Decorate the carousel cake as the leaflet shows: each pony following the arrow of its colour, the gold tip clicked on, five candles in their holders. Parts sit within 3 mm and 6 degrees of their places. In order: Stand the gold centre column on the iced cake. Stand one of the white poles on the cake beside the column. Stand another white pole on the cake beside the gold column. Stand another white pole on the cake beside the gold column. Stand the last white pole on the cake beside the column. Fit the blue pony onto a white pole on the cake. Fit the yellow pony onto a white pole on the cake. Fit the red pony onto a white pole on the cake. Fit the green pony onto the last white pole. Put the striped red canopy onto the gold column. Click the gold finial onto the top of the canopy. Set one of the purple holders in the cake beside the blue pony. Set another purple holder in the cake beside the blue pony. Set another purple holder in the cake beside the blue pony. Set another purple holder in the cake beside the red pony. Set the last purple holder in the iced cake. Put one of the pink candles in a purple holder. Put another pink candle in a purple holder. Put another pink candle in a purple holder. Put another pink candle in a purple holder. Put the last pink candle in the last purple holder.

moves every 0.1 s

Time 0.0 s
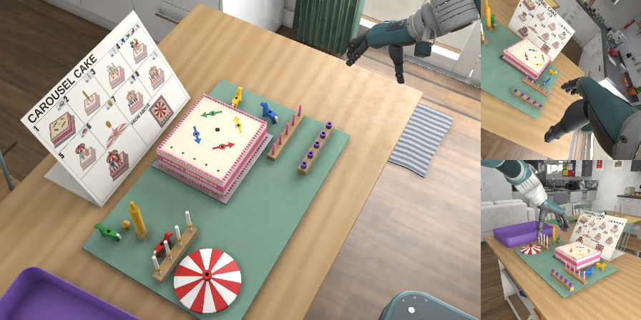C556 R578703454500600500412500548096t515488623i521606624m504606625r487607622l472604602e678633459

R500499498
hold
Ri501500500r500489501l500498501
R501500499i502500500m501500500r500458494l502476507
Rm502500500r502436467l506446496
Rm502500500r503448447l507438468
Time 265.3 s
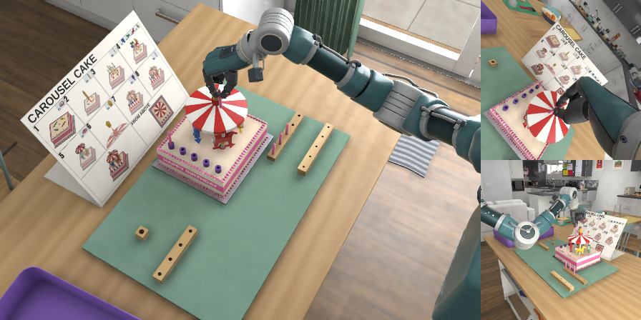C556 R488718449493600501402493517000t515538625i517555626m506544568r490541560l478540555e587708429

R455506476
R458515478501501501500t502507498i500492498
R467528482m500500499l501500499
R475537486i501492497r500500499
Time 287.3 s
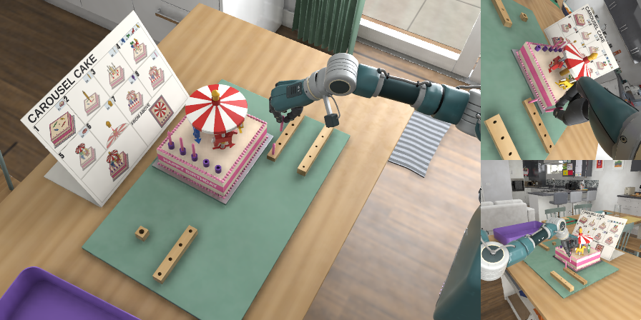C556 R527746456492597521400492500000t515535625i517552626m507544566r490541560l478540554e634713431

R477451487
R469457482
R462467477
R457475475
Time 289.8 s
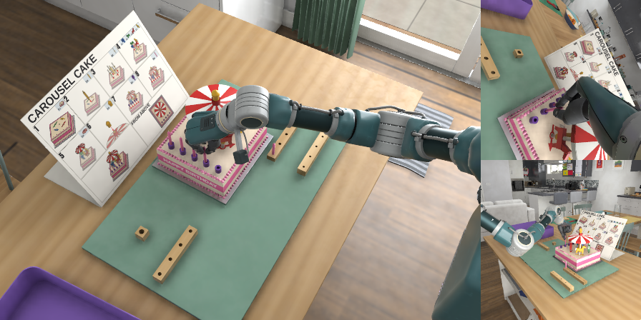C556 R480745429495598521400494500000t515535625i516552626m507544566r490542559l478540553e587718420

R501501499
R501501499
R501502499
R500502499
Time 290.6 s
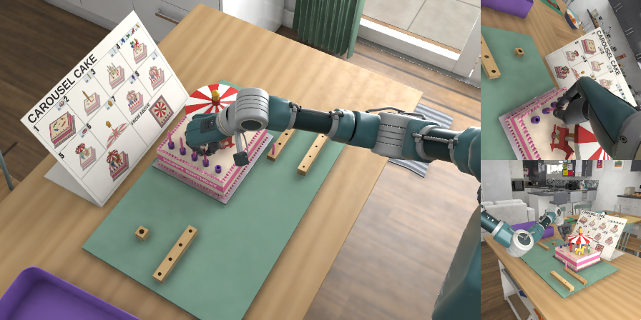C556 R480747429495598521400494500000t515535625i516552626m507544566r490542559l478540553e588719419

R501502499
R501502499
R500502499
R500501499
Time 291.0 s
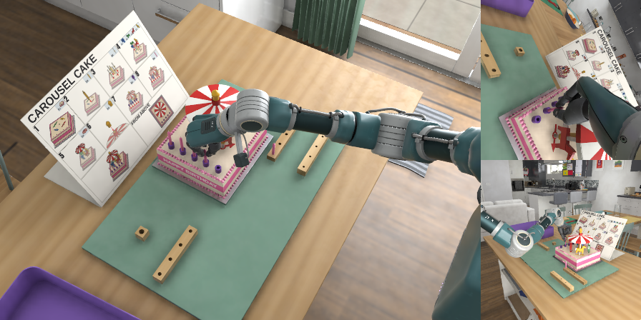C556 R480748430495598521400494500000t515535625i516552626m507544566r490542559l478540553e588719419

hold
hold
Rt500504499i500499500
Rt500499500i500501500
hold
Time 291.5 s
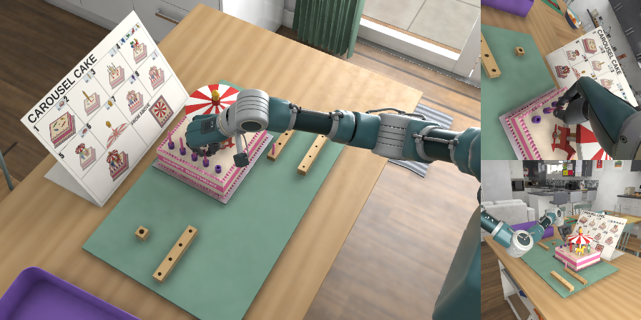C556 R480748430495598521400494500000t515535625i516553626m507544566r490542559l478540553e588719419

Rt501498500i500501500
Rt500499500i499504501
Rt500498500i499505501
Rt500494499i498514500m500500503r500500502l500500502
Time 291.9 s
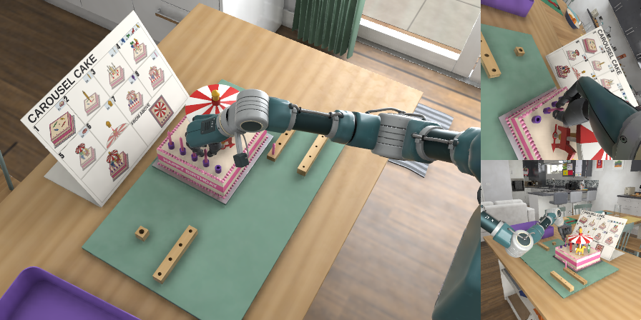C556 R480748430495598521400495500001t515532625i516553626m507544566r490542559l478540553e588719419

Rm500500505r500498503l501498503
Rt500498499i499508499m500500506r500498504l501498503
Rt500502500m500499504r500498503l501499503
Rm500500502r500500502
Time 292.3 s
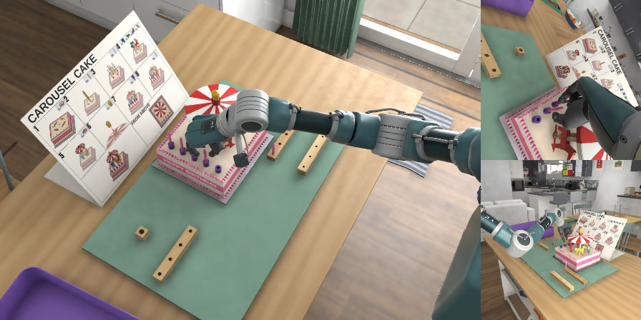C556 R480748430495598521400494500010t515529625i515564626m507543573r490540563l479539557e588719419

Rm500500502r500500502
R501492499r500500502l500500502
R503480500r500500502
R510469503499500500500
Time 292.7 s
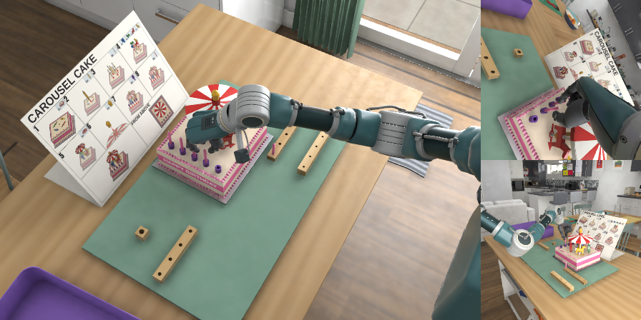C556 R481743430494598521400494500009t515530625i515564626m507543574r490540566l479539559e588718420

R522466508497500500500
R533469514495500501500
R543477518494500501500
R549486521493500501500
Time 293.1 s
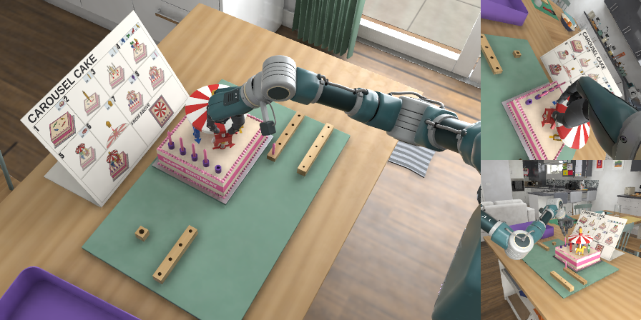C556 R495732436493599514400493500009t515530625i515564626m507543574r490540566l479539559e597716427

R552493522493499500500
R551502521493499500500
R547512520493500500500
R541524517494500500500
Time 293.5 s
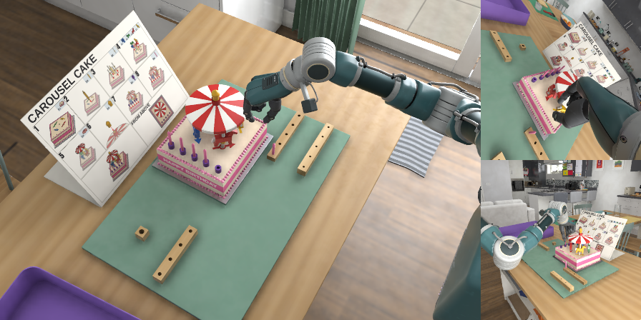C556 R516735445492600504400492500009t515530625i515564626m507543574r490540566l479539559e618714431

R532536513495499500500
R522543508
R513544504499500500500
R506537501
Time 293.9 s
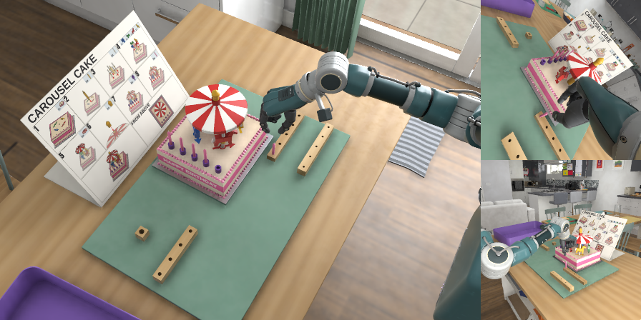C556 R523752449492600500400492500009t515530625i515564626m507543574r490540566l479539559e629717429

R503529499
R501517498500500500500
R501507498
hold
